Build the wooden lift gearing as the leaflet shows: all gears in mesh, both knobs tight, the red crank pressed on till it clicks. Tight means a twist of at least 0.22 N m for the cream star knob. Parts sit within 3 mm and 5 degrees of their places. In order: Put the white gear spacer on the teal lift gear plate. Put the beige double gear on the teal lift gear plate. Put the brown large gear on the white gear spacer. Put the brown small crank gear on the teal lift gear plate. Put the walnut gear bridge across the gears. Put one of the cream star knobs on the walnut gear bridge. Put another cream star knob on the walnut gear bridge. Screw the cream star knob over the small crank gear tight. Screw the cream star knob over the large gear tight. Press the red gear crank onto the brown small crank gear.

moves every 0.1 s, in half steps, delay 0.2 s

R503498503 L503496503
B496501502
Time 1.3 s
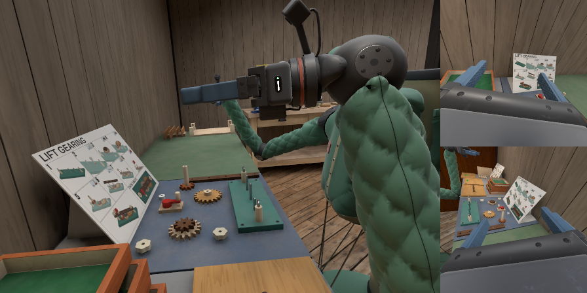C514 R482516541462517409413461529110e564611624 L492503342404507525526504597110e570618296

B486505506
R507494498 B474509512
B462512518
L510496494 B452515523
B445518526
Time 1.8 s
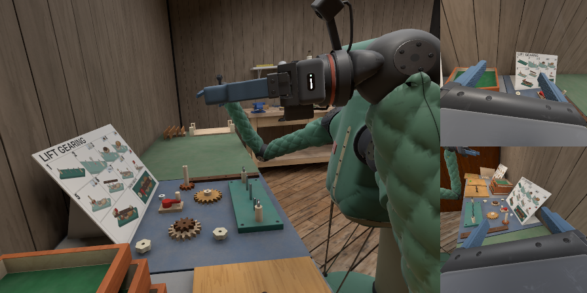C514 R489516531465517408412461526110e568611617 L506503332403507522522504597110e585618289

B442518527
B443518527
B446517526
B453515522
B464511517
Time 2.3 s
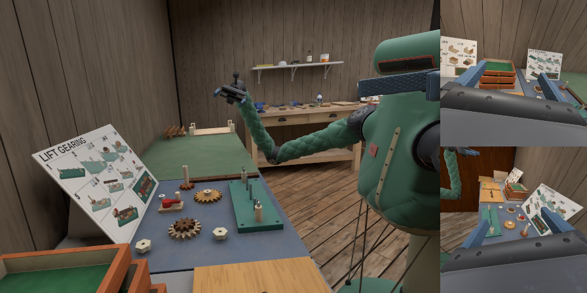C514 R512516501475517405410461517110e581611595 L548503305401507512513504599110e631618270

B477507512
B489504506
hold
hold
hold
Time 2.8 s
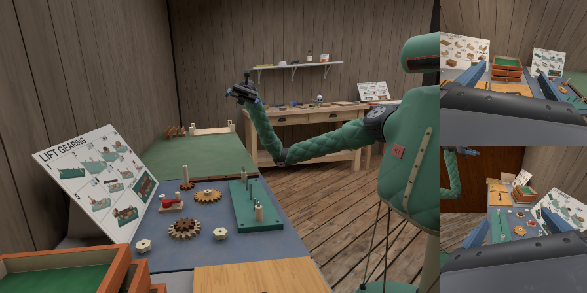C514 R520517491478517404409461514110e587611587 L564504297401507509509504599110e648617264

hold
hold
hold
hold
hold
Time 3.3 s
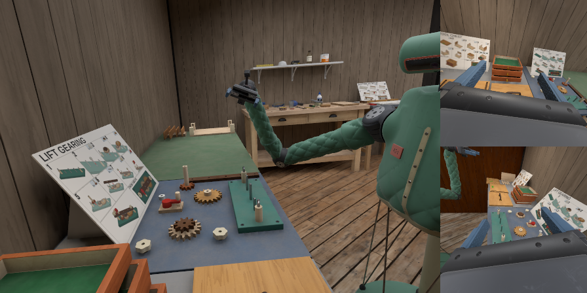C514 R520516491478517404409461514110e587611587 L564504296401507509509504600110e648618265

hold
L494502513501500498460
L482510527500500496460
L465520544499500493460
L454526554500500491460
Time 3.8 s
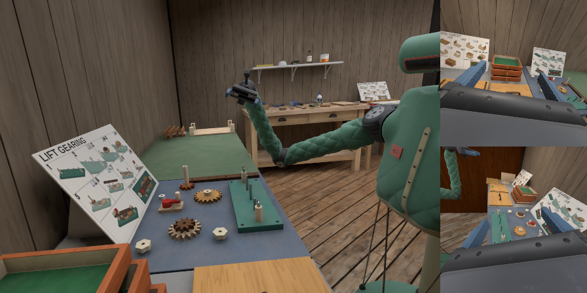C514 R520516491478517404409461514110e587611587 L562505299401509509509504599099e648617264

L446530563500500489468
L441534570500500489500
L439536574499500488500
L440536572499500487500
L440534572501500487500
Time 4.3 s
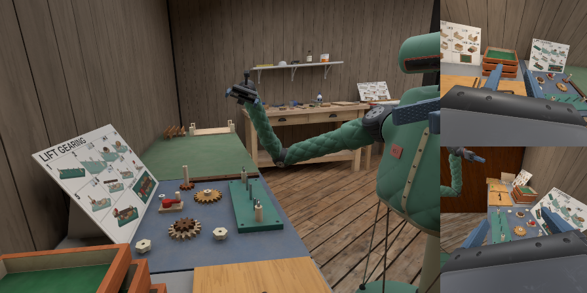C514 R520516491478517404409461514110e587611587 L546515316402519508509503600046e648607259

L440534572500500489500
L450528563500500491500
L460522550500502491500e487424481
L465520544500502491500e485430485
L464522543500500491500e447476507
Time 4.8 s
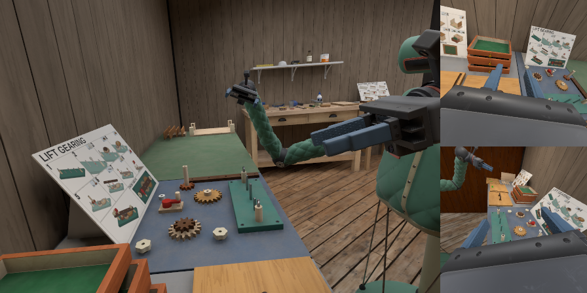C514 R520516491478517404409461514110e587611587 L531524332405529508509502600046e645587253

L460524550501500492500e410522530
L453526556501502492500e395536545
L447528562500500491500
L443532569499500488500
L441534574499500487500
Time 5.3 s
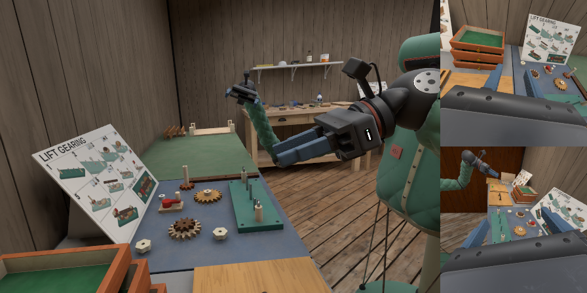C514 R520516491478517404409461514110e587611587 L518532345407537508509501600046e625588259

L441534574499500487500
L447530566500500489500
L455526557500500491500
L465520544501500494500
L478512530500500496500
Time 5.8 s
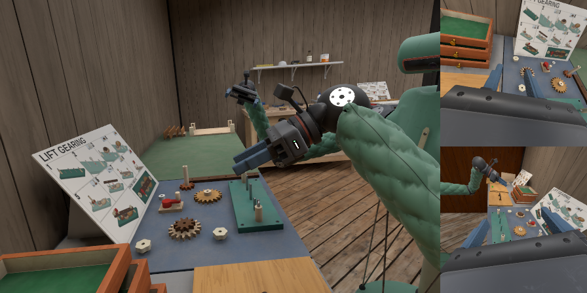C514 R520516491478517404409461514110e587611587 L502541364412548508509500600046e599594276

L490504513
hold
L502498501
hold
hold
hold
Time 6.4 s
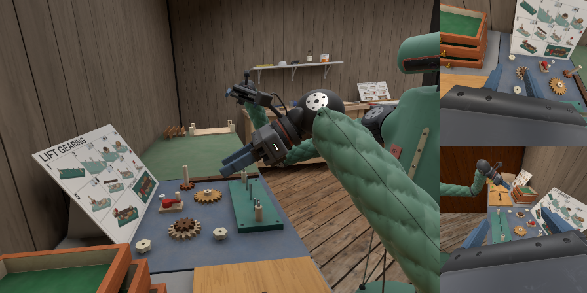C514 R520516491478517404409461514110e587611587 L499543368413549508509500600046e594596280

L504496500
L505494498
hold
hold
hold
Le501496498
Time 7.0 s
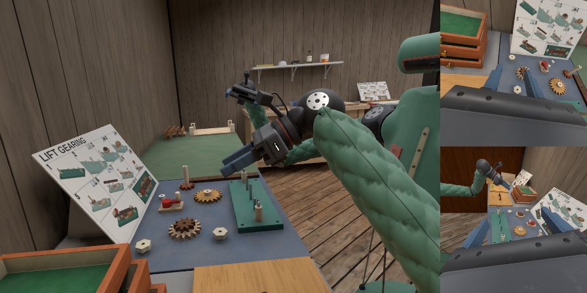C514 R520516491478517404409461514110e587611587 L499543368413549508509500600046e594595279

Le511476481
Le516454470
Le519448467
Le517448471
Le515450476
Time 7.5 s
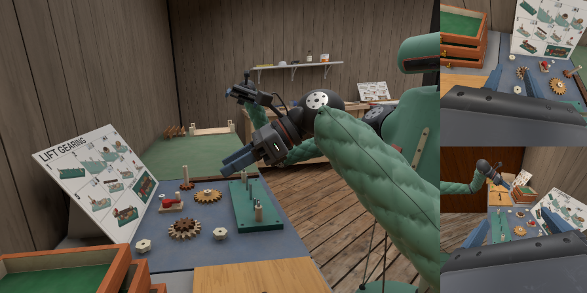C514 R520516491478517404409461514110e587611587 L499543367413549507509501600046e598586273

Le518450475
Le516450479
L504496502e512456483
Le511456485
Le514454484
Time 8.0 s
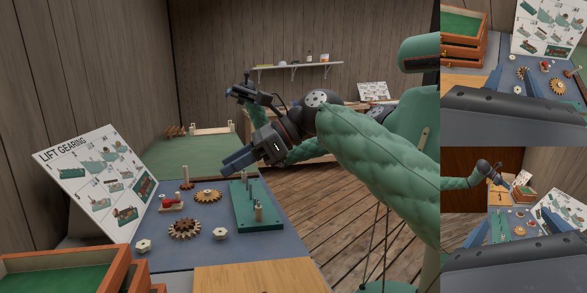C514 R520516491478517404409461514110e587611587 L499543367413549507509500600046e603572266

Le513456486
Le509462491
Le509464491
Le508464492
Le507464494
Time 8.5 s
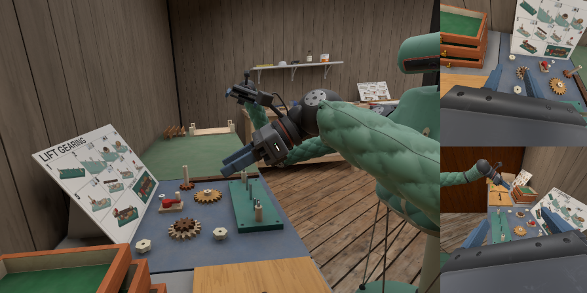C514 R520516491478517404409461514110e587611587 L499543367413549508509500600046e608559262

Le505462493
Re496504494 Le506464496
Le505464498
Le505464498
Le505466498
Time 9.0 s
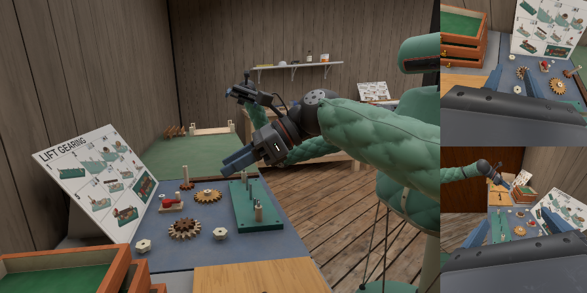C514 R520516491478517404409461514110e587611587 L499543367413549508509500600046e611548260

Le502472501
hold
hold
hold
hold
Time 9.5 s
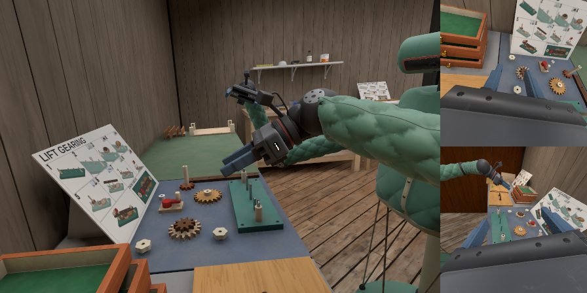C514 R520516491478517404409461514110e587611587 L499543367413549508509500600046e613542260

L494502515499502497500
L481510529498504495500e463494519
L467520545497506492500
L458524556498508490500
L452530569497508488500
L448534573496510485500
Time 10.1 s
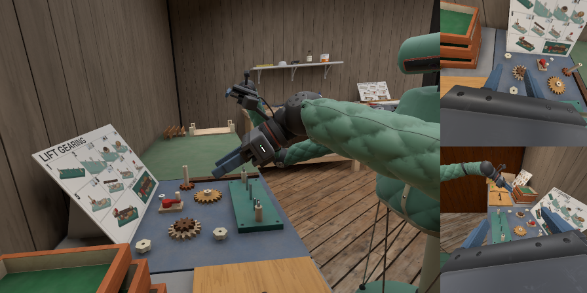C514 R520516491478517404409461514110e587611587 L492548376417554511513501599046e603541265

L447536575496510485500e415500563
L444536578496510485500e415496569
L444532576495510487500e422498568
L445534574497510488500e425504572
L445534574498510486500
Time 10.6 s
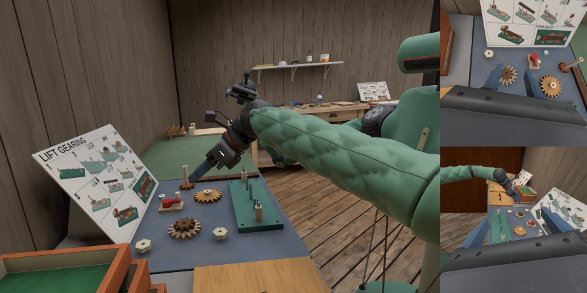C514 R520516491478517404409461514110e587611587 L477558396427566515523503597046e582540281

L446534572496510485500
L445536574496510485500
L445536574495510487500
L445534574495510487500
L445534574498510486500e438508595
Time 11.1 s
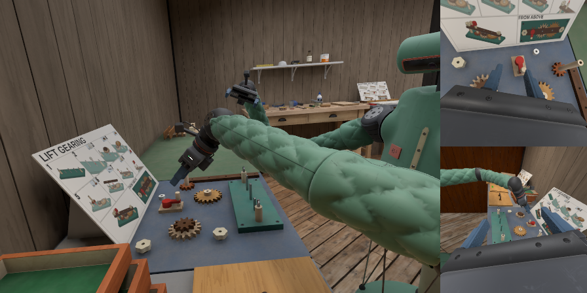C514 R520516492478517404409461514110e587611587 L461569416438576519532502595046e564541302

L446534572498510486500
L447532571497510488500
L452530564497508488500
L459526554498508490500
L473524536499506493500
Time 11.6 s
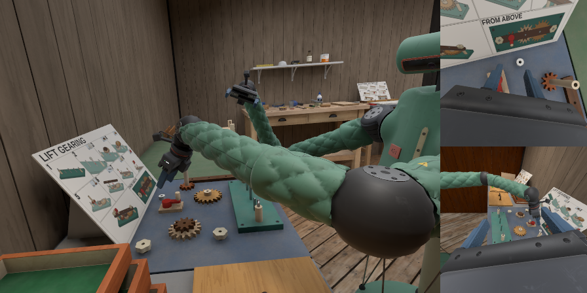C514 R520517492478517404409461514110e587611587 L445579436451585521541501591046e550543325

L487520520
L495510507
L500500500500500500500
hold
hold
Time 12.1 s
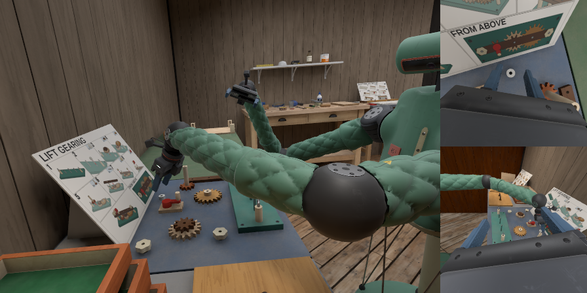C514 R520516492478517404409461514110e587611587 L441584442455587522543500590046e547545333

L500508496
L498520495
L499528493
L501530494
L500528496
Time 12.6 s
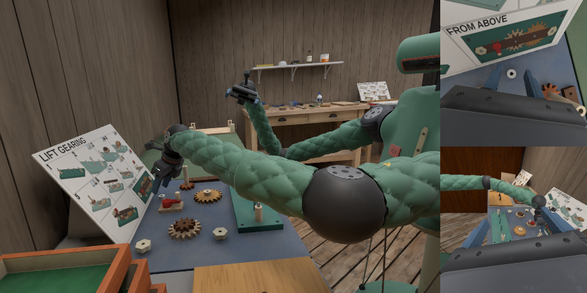C514 R520516492478517404409461514110e587611587 L440588442455587522543500590046e547547333

L501520498
L503508499
hold
hold
L503496499500500500460
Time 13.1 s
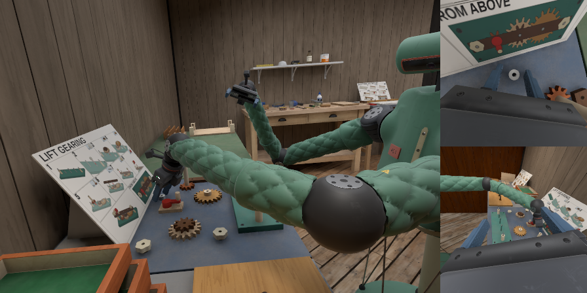C514 R520516492478517404409461514110e587611587 L440593441455587522543500590046e547550333

L501498498500500500460
L501498498500500500460
hold
L505494498
L512486499
L521474498
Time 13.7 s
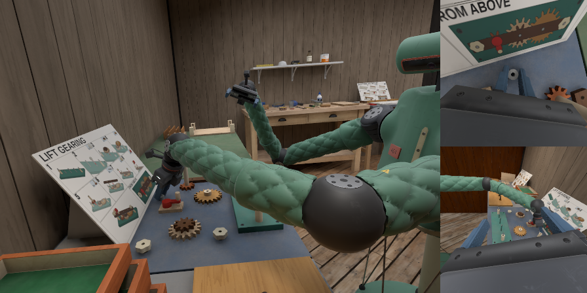C514 R520516492478517404409461514110e587611587 L440593441455587521543500590021e547550333

L545470496
L571472497500498500500
L589474496500496500500e515488465
L598474495500496500500e515488465
L600474496e518486464
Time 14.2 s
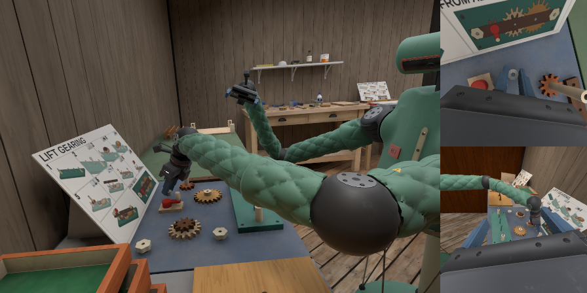C514 R520516492478517404409461514110e587611587 L452587441455587521542500591021e550546325

L602472497501498498500e515490472
L603472495501496498500e516496470
L602470497e516486474
L604474498498498499500
L602474497498496499500
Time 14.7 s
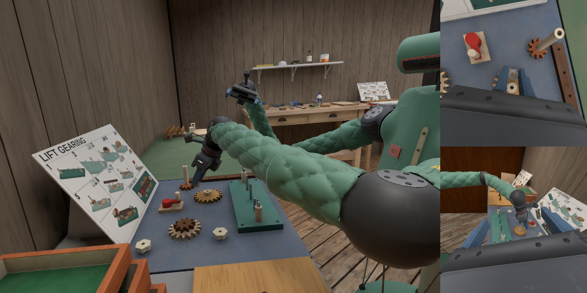C514 R520516492478517404409461514110e587611587 L479580440454586520539500592021e556541314

L600470496501496498500
L600472496501498498500
L592474495501498498500
L582478497e507488490
L557488499498498499500e502488496
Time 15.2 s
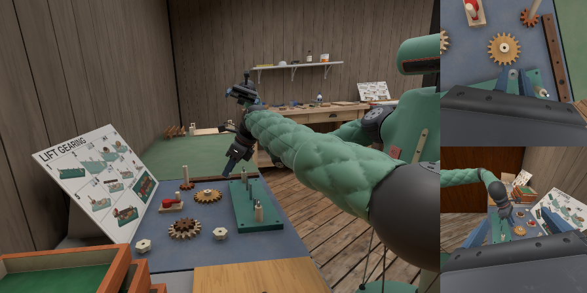C514 R520516492478517404409461514110e586611587 L506574440453586519537500593021e561537307

L538496497
L519504497
L505502498
L503502499
hold
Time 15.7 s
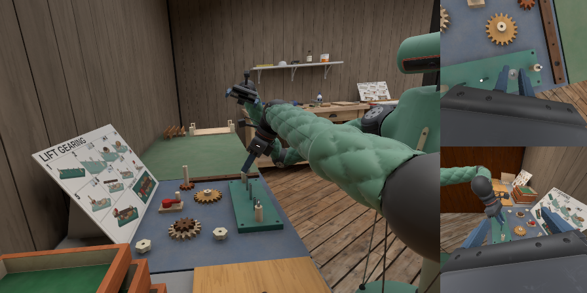C514 R520516492478517404409461514110e587611587 L517572440453587517536501593021e561535307

hold
hold
hold
L501502498
L499508497
L501510498
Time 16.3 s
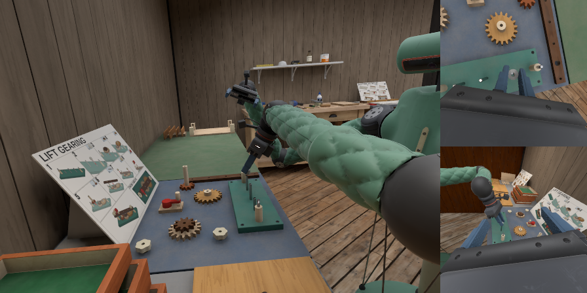C514 R520516492478517404409461514110e587611587 L517573440453587517536501593021e561535307

L503510499
L503512499
L503518499
L503528497
L503538497
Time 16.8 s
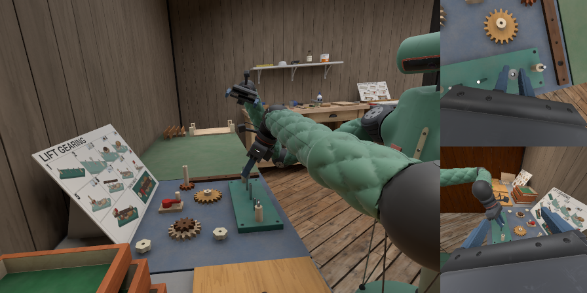C514 R520516492478517404409461514110e587611587 L516577440453587517536501593021e561537307

L503540499
L503536499e497520503
L503526499
L503516497
hold
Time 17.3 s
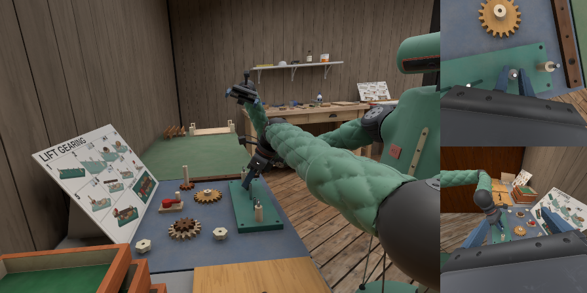C514 R520516492478517404409461514110e587611587 L516587440453587517536501593021e561542306

L503500499
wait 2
L503500499503500499514
hold
L503498499500500500500
hold
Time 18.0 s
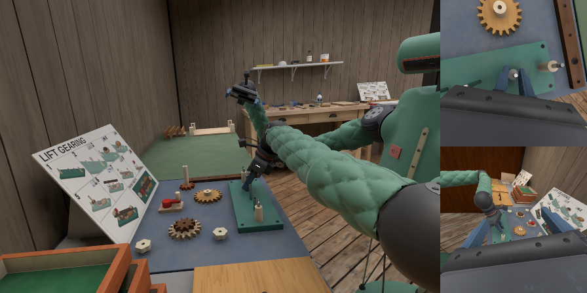C514 R520516492478517404409461514110e587611587 L516588440453587518536500593027e561543306

hold
hold
L502482496500500500540
L500462496500500500540
L493440490500498500527
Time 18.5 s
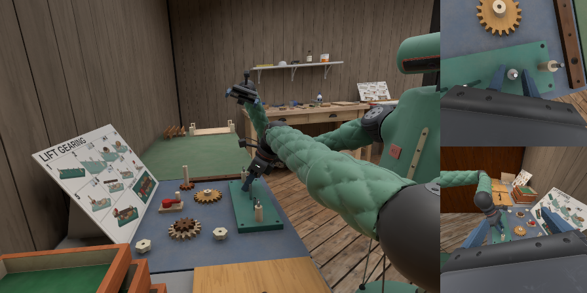C514 R520516492478517404409461514110e587611587 L516588440453587518536500593045e561543306

L485428480501496503500
L465434460501496503500
L449450442501494503500e523488468
L435474430500492504500e525496467
L431498428500490504500e523510467
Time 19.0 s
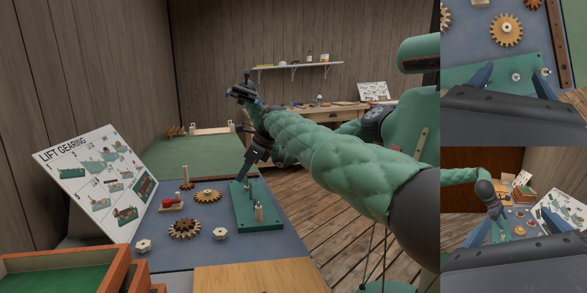C514 R520516492478517404409461514110e587611587 L510573434452586517533500594083e565536301

L429508427502490505500
L428508425502490505500
L433514424502490505500
L430512425502490505500
L432512426500490504500
